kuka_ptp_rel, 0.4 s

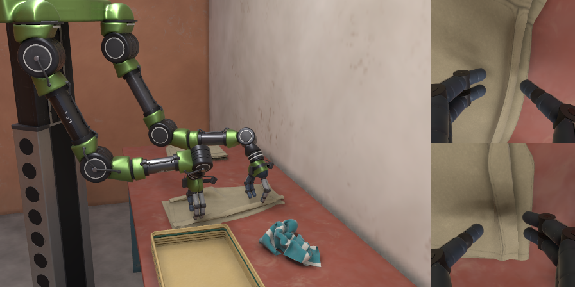R joints -27 16 81 40 -106 82, 462 52 848, 0 0 -100, 69 -73 0, 49, tips 0 -34 145, 12 32 147, -12 33 147. L joints 9 20 75 28 -66 133, 641 265 848, -1 0 -100, 84 -54 -1, 42, tips 0 30 146, 12 -29 146, -12 -29 146. Torso joints 678. Base. Camera 1051 -1324 1539, -33 90 -28, 94 35 0

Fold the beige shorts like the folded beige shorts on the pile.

R: PTP_REL {A1 0.01, A2 0.06, A3 -2.87, A4 -0.45, A5 2.16, A6 -1.86}
R: GRIP(49.6)
L: PTP_REL {A1 0.02, A2 0.29, A3 -2.89, A4 0.59, A5 2.28, A6 -1.38}
L: GRIP(41.8)
